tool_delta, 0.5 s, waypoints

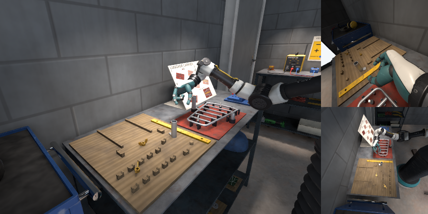R 99 265 752, -6 65 -76, -100 -1 7, 24, tips 15 19 124, 15 74 125, 6 44 74, -10 40 66, -21 39 60. Base. Camera 393, -1 36 93, 100 2 0

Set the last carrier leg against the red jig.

R558546589518511487501t500500500i500501500m500500501l499500499 B500500500
